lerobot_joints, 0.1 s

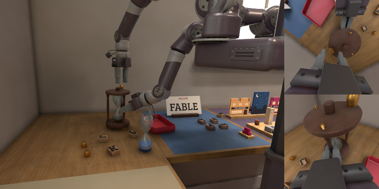R joints -56 88 15 58 41 -44 -14, 476 249 106, 79 36 -50, 41 -91 0, 12. L joints 3 53 18 67 0 42 -171, 558 215 238, 0 0 -100, -21 98 0, 42. Torso joints 902. Base. Camera -255 704 365, 77 -60 -21, -61 -79 3
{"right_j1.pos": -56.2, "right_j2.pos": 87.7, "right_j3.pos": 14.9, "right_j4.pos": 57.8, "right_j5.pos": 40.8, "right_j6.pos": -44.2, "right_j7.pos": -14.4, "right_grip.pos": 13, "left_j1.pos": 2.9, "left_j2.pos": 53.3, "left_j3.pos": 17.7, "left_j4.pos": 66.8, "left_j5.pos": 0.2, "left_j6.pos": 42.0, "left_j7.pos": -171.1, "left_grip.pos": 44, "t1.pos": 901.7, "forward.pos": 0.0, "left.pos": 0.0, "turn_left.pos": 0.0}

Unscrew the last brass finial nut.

{"right_j1.pos": -56.1, "right_j2.pos": 88.0, "right_j3.pos": 14.9, "right_j4.pos": 57.5, "right_j5.pos": 40.5, "right_j6.pos": -43.9, "right_j7.pos": -14.2, "right_grip.pos": 0, "left_j1.pos": 2.9, "left_j2.pos": 55.3, "left_j3.pos": 18.0, "left_j4.pos": 65.6, "left_j5.pos": 0.2, "left_j6.pos": 40.7, "left_j7.pos": -171.1, "left_grip.pos": 44, "t1.pos": 901.5, "forward.pos": -0.2, "left.pos": 0.0, "turn_left.pos": 0.0}
